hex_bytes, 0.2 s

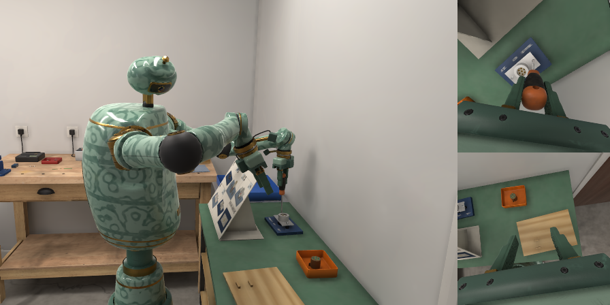R 121 333 1057, 47 88 11, 23 0 -97, 59. L 265 487 1617, 1 100 0, 64 -1 76, 32. Base. Camera 686, 1 21 98, 100 -4 0

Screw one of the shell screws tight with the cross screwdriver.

80080080080080080077B8077F97E67F180F57AFFD800800800
